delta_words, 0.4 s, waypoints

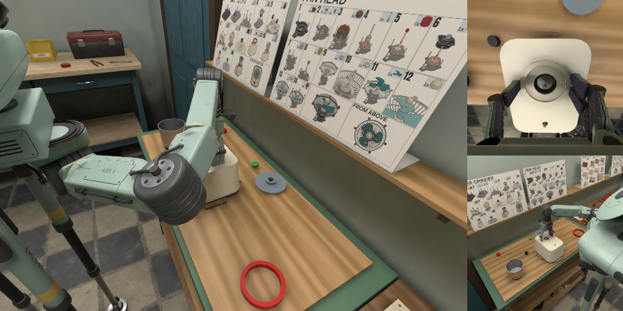R -61 456 644, -1 100 1, 48 1 -88, 88. Base. Camera 615, 2 58 81, 100 -3 0

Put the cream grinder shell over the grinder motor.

R down 4 tipaway 0 close 9 B500500500
